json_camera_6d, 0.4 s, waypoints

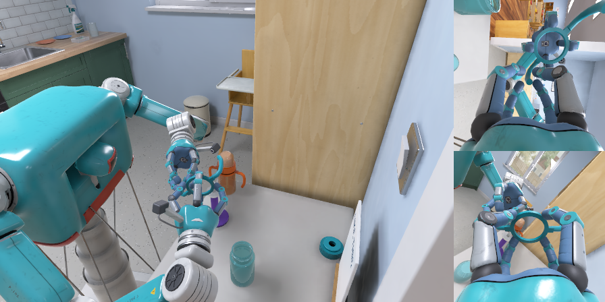R -59 79 628, 0 -65 76, 100 4 4, 57, tips 0 -35 123, 34 0 123, 0 35 123, -36 0 123. L -102 75 688, 14 70 -70, 70 -57 -42, 24, tips 0 15 121, 17 0 122, 0 -22 122, -17 0 122. Base. Camera 657, -3 -83 -56
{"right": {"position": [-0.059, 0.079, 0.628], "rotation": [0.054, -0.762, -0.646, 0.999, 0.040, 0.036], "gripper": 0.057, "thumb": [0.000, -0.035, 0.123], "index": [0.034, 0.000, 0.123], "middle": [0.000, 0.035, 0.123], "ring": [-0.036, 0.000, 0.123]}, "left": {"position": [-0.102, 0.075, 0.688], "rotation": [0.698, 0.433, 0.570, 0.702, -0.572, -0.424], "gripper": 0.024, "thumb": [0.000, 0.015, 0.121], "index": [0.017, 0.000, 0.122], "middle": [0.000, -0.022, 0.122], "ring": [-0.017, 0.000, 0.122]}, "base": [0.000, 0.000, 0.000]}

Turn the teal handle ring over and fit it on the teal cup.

{"right": {"position": [-0.057, 0.086, 0.603], "rotation": [0.145, -0.805, -0.575, 0.989, 0.123, 0.077], "gripper": 0.042, "thumb": [0.000, -0.023, 0.120], "index": [0.018, 0.000, 0.118], "middle": [0.000, 0.018, 0.118], "ring": [-0.018, 0.000, 0.118]}, "left": {"position": [-0.107, 0.047, 0.716], "rotation": [0.698, 0.432, 0.571, 0.701, -0.573, -0.424], "gripper": 0.046, "thumb": [0.000, 0.029, 0.123], "index": [0.028, 0.000, 0.123], "middle": [0.000, -0.030, 0.123], "ring": [-0.030, 0.000, 0.124]}, "base": [0.000, 0.000, 0.001]}
